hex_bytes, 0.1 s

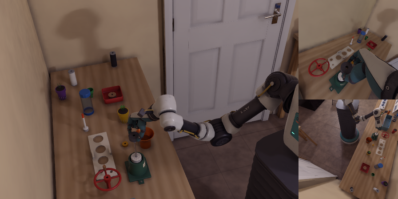R -115 1033 1005, -29 92 -26, -65 0 76, 25, tips 15 18 124, 14 73 125, 7 45 63, -10 43 56, -22 41 51. Base. Camera 2097, -3 64 77, 100 5 0

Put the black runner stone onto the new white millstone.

7F2801826800800800E577F37FA80A800800800800800800800800800800800800800800800
